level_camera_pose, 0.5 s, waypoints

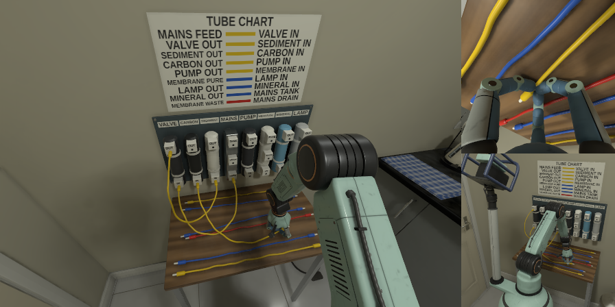R 221 747 431, 16 99 2, -49 6 87, 1, tips 0 -13 131, 3 2 132, -7 5 131. Base. Head -8 36. Camera 1547, 0 59 81, 100 0 0
R555687358516599502451506587001t500500500i500500500m500500500 B500500500 E500500

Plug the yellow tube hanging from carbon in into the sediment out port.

R553682358516599502451506587005t500515490i480488482m516490485
